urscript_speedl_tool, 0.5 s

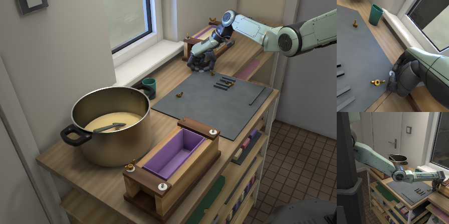R 119 697 1232, 0 100 0, -100 0 10, 6, tips 22 37 129, 24 73 130, 8 53 89, -13 48 80. Base. Camera 703, -3 60 80, 100 4 0

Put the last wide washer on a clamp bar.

speedl(in_tool([0.000, 0.000, 0.000, 0.00, 0.00, 0.00]), a=5)
rq_move(255)
set_thumb([0.000, 0.005, -0.001])
set_index([0.002, -0.004, -0.002])
set_middle([0.000, -0.001, -0.013])
set_ring([0.000, 0.000, -0.010])
set_base([0.000, 0.000, 0.000])
